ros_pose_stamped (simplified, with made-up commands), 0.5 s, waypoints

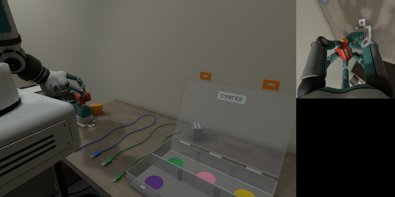R 437 289 875, 71 -9 -70, -10 97 -22, 45, tips 0 -32 145, 28 -9 144, 17 24 145, -19 25 145, -28 -9 144. Base. Camera 14 -338 1120, 77 54 -35, 56 -83 -4
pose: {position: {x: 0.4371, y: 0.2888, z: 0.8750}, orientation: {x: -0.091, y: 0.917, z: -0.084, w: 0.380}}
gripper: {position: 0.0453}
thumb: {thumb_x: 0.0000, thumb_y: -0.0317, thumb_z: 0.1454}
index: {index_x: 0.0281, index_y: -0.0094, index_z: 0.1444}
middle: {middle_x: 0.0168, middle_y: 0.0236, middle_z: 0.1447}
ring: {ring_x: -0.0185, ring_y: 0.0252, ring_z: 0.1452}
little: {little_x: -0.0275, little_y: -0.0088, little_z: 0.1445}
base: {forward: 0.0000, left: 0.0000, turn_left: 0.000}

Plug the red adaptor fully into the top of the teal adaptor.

pose: {position: {x: 0.4337, y: 0.2859, z: 0.8727}, orientation: {x: -0.091, y: 0.917, z: -0.084, w: 0.380}}
gripper: {position: 0.0303}
thumb: {thumb_x: 0.0000, thumb_y: -0.0259, thumb_z: 0.1428}
index: {index_x: 0.0250, index_y: -0.0109, index_z: 0.1432}
middle: {middle_x: 0.0138, middle_y: 0.0224, middle_z: 0.1437}
ring: {ring_x: -0.0154, ring_y: 0.0172, ring_z: 0.1422}
little: {little_x: -0.0231, little_y: -0.0066, little_z: 0.1427}
base: {forward: 0.0003, left: 0.0001, turn_left: 0.000}
